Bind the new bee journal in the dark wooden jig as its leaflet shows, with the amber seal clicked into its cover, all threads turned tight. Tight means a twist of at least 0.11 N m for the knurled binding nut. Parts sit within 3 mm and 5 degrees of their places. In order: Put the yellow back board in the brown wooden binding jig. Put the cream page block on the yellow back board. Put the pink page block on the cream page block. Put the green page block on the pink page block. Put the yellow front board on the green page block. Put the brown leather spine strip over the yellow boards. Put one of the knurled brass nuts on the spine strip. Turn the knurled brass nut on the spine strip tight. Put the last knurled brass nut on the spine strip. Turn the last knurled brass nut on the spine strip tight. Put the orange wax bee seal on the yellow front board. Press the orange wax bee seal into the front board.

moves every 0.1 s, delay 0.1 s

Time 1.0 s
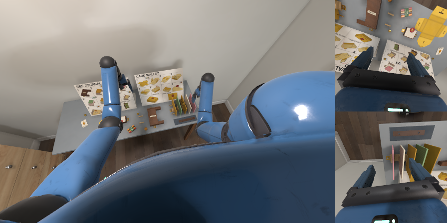C562 R563689375500600500407500464094e551645298 L426656371500600500407500464094e436621295

hold
B501500498
B504501494
R500500500 B509503488
B513504481
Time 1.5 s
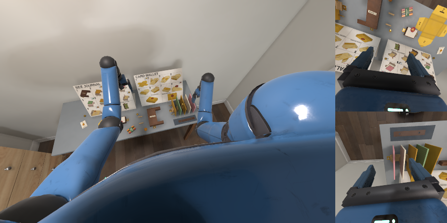C562 R563688376500600500407500464094e550646299 L426656371500600500407500464094e435621296

L499501502 B517505475
B520506471
B523507466
B526507461
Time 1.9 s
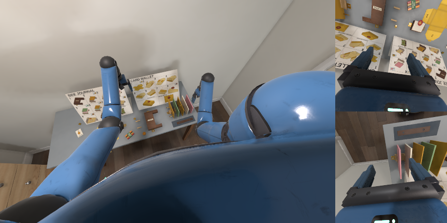C562 R563689375500600500407500464094e551645297 L426656371500600500407500464094e436621293

B529508458
B530509455
B531509453
B533509452
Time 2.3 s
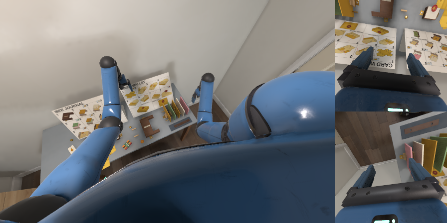C562 R563689375500600500407500464094e551645298 L426656371500600500407500464094e436621295

B533509452
B532509453
B531508454
B530508456
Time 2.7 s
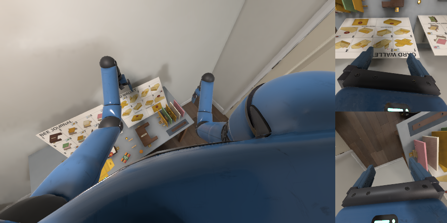C562 R563689375500600500407500464094e551645297 L426656371500600500407500464094e436621292

B528508459
B525507463
B522506468
B518506472
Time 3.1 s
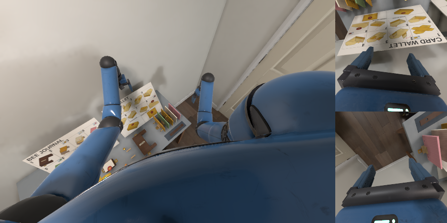C562 R563689375500600500407500464094e551645297 L426656371500600500407500464094e436621294

B515505478
B511503484
B507502490
hold
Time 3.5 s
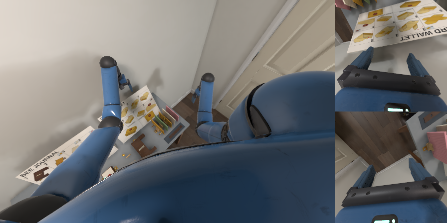C562 R563689375500600500407500464094e551645297 L426656371500600500407500464094e436621294

hold
hold
R496500496501499500460
R490501494502498501460
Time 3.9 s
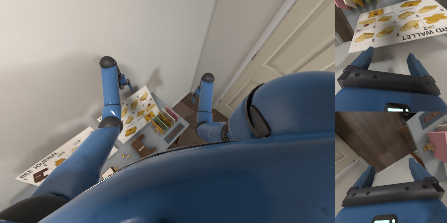C562 R562689375500600501407500464094e550646297 L426656371500600500407500464094e436621295

R480503489504497502460
R472504484505496503500
R464505478506495504460
R458505475508494505460
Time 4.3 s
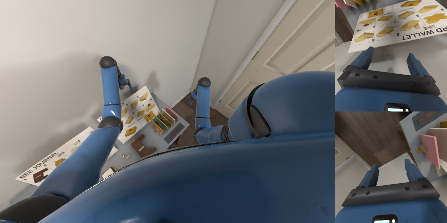C562 R553690369497600507409500459065e548648289 L426656371500600500407500464094e436621294

R456506473509494505466
R456506473508494505500
R456506474508493505500
R455506475508493506500
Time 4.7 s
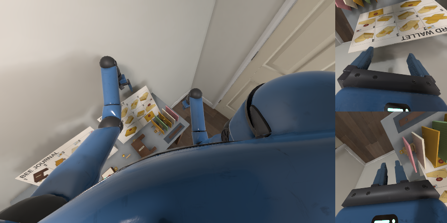C562 R531693357488597520414499449024e545651267 L426656371500600500407500464094e436621295

R455506474508493506500
R456506474509493505500
R456505473509494505500
R456505473508494506500
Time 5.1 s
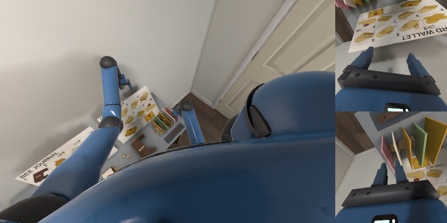C562 R511696345478593531419501441024e550650252 L426656371500600500407500464094e436621295

R456506474508493506500
R456506474508493505500
R460506476507494505500
R464507480507494505500
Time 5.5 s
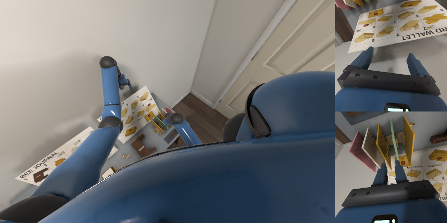C562 R492698334468587539425503434024e559649248 L426656371500600500407500464094e436621295

R471508483506495504500
R477508487504497503500
R485509491502498502500
R491508495501498501500
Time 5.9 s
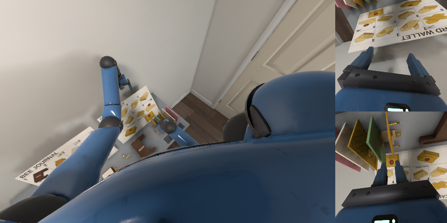C562 R482702328463582543429504430024e563648250 L426656371500600500407500464094e436621295

R496505498
hold
hold
hold
R500509500
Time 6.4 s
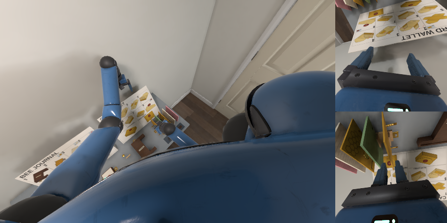C562 R481703328462582543429504429024e563648251 L426656371500600500407500464094e436621295

R500518500501500500500
R500519501
R500517501
R500515500
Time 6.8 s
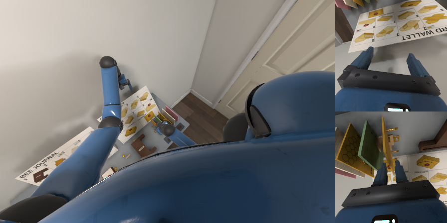C562 R480710328462582543429505429024e563649251 L426656371500600500407500464094e436621295

R500512500500500500476
R500506500
hold
hold
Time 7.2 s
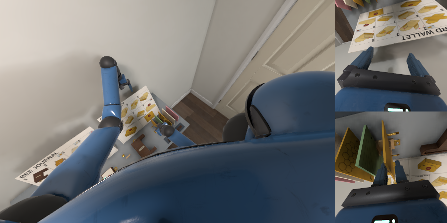C562 R480714328462582543429505429011e562649252 L426656371500600500407500464094e436621295

hold
hold
R500497499
R500484499
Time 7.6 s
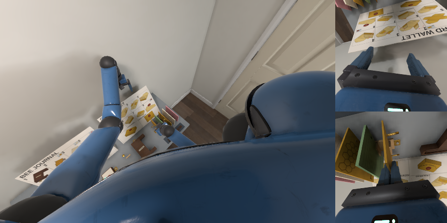C562 R480714328462582543429505429007e562649252 L426656371500600500407500464094e436621295

R500471499499500501500
R498471496497500503500
R494478492494500506500
R489490486489500511500
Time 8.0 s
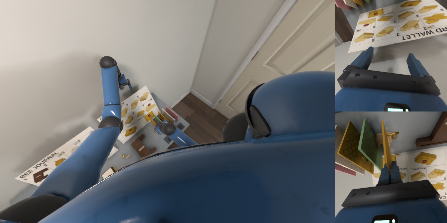C562 R479703326458582539429498429007e563648250 L426656371500600500407500464094e436621295

R486501480485500516500
R484507476482500518500
R484510475481499519500
R484511475480499520500
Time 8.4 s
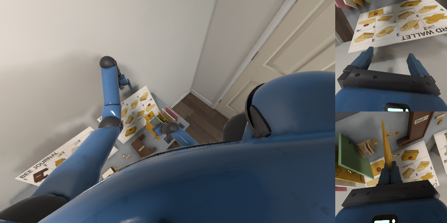C562 R472705317437576518435462434007e562648247 L426656371500600500407500464094e436621295

R484512476480500521500
R485513477480500521500
R487514479480500520500
R487515480480500520500
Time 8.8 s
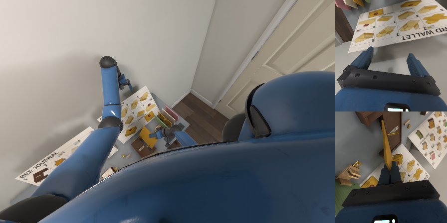C562 R466711307417555498453427451007e559649248 L426656371500600500407500464094e436621295

R488515481480500520500
R490514483482500518500
R491514486484500516500
R492513488487499513500
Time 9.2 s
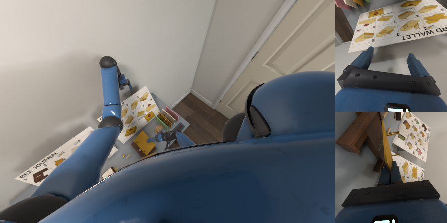C562 R461717299405527487477406475007e552651256 L426656371500600500407500464094e436621295

R494511491490499510500
R497510494493500507500
R498509496496500504500
R499506498
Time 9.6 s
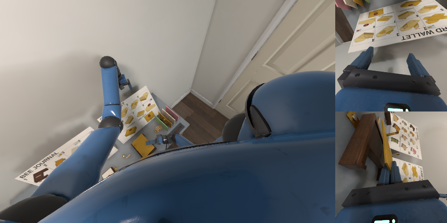C562 R459722296402515484488402485007e547651263 L426656371500600500407500464094e436621295

hold
hold
hold
hold
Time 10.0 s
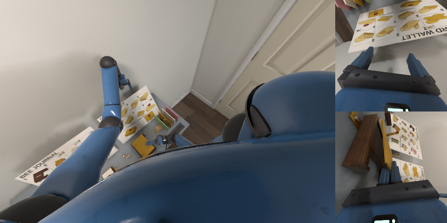C562 R459723296402514484488402485007e545651266 L426656371500600500407500464094e436621295

R500500500
hold
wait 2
R500501500
R500502500500500501500
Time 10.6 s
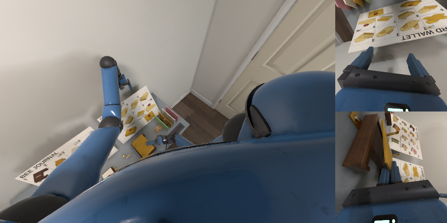C562 R459723296402514484488402485007e545651266 L426656371500600500407500464094e436621295

R500503500
R500503500
R500504500
R501504500
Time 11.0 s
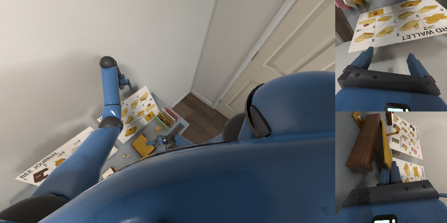C562 R459724296402513484489402485007e544651268 L426656371500600500407500464094e436621295

R501503499
R501503499
R500502500499500499500
R500502500498500498500
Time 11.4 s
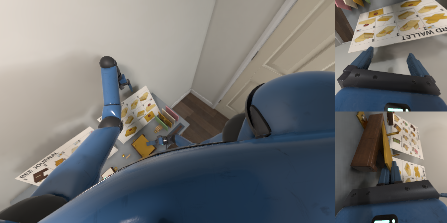C562 R459726296402514484489402486007e543651270 L426656371500600500407500464094e436621295

R499502500
hold
hold
R500500499
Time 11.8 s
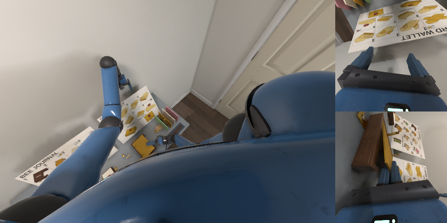C562 R459727296402515484487402487007e542651270 L426656371500600500407500464094e436621295

hold
hold
R500500499500500500513
hold
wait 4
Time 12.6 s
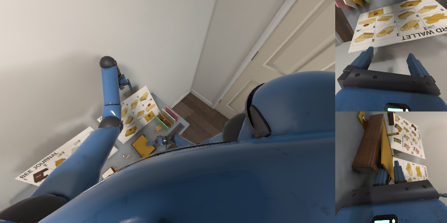C562 R459727296402515484487402487020e542651270 L426656371500600500407500464094e436621295

R499499500500500500516
hold
hold
R500500499
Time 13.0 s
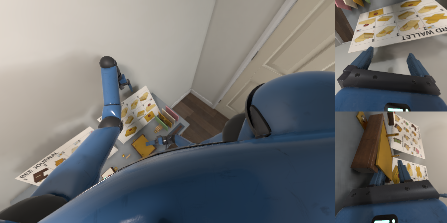C562 R458727296402515484487402487036e542651270 L426656371500600500407500464094e436621295

R500500499500500500517
hold
hold
hold
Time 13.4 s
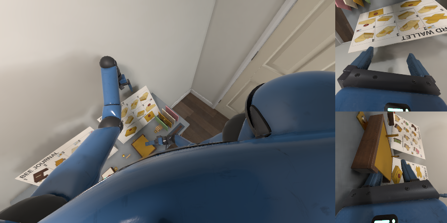C562 R458727296402515484487402487053e542651270 L426656371500600500407500464094e436621295

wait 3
R507500503
R514500508
R518499510
R518498510
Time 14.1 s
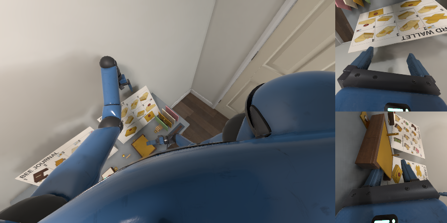C562 R463727298402515484487402487053e543651270 L426656371500600500407500464094e436621295

R518494509501500499500
R519488509503500497471
R519481507505500495500
R518474506508500493500
